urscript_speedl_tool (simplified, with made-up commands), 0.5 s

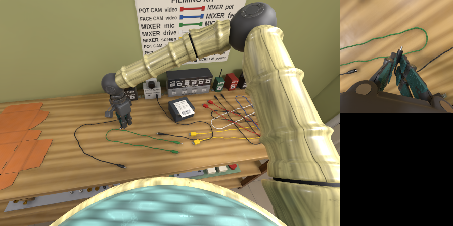R -225 554 432, -2 100 -4, -74 1 67, 11. Base. Head 3 48. Camera 637, 0 75 67, 100 0 0

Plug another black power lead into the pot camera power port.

speedl(in_tool([-0.097, 0.091, 0.001, -0.10, 0.00, 1.94]), a=5)
rq_move(255)
set_base([0.000, 0.000, 0.000])
set_head([0.00, 0.00])
